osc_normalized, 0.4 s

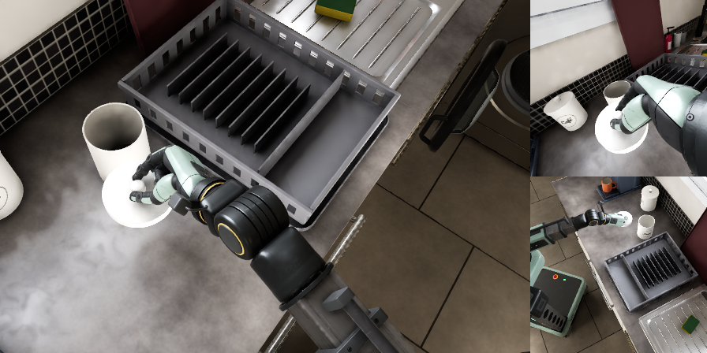R 475 -547 1085, 75 -10 -66, -13 -99 0, 7, tips 15 32 124, 15 63 125, 7 45 63, -10 42 56. Camera 401 -184 1754, -16 -47 -87, -98 16 9

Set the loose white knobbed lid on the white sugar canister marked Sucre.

[0.104, -0.515, 0.061, 0.003, 0.005, -0.151, 1.00, 0.000, 0.000, 0.000, 0.000, 0.000, 0.000, 0.000, 0.000, 0.000, 0.000, 0.000, 0.000]
